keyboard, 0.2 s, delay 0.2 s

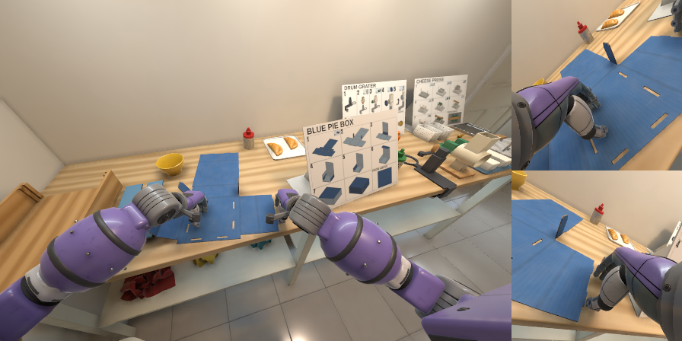R 82 489 349, -10 99 14, -1 -14 99, 46, tips 14 16 124, 21 77 125, 4 78 125, -13 78 122. L -185 490 330, 1 100 0, -12 0 -99, 41, tips 15 -19 124, 21 -74 125, 4 -77 125, -12 -76 121. Base. Camera 508, 0 66 76, 100 0 0

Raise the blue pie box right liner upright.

R> thumb 1 -1 1 L> z5 index 0 -1 0 middle 0 2 0
